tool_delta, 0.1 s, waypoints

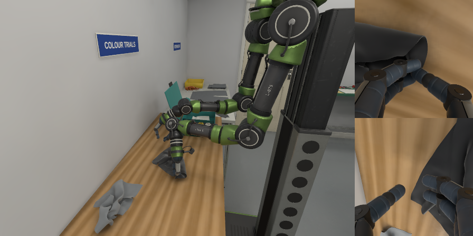R -95 526 965, -31 95 -4, 95 31 -1, 23, tips 0 -21 146, 12 20 147, -12 20 147. L -4 597 733, 0 100 0, 13 0 -99, 0, tips 0 5 143, 12 1 144, -12 -3 145. Base. Camera 1494, 0 38 92, 100 0 0

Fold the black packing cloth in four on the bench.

R501500501499500499499t500500500i500500500m500500500 L501503493500500502500t500483490i500511493m500514493 B500501500
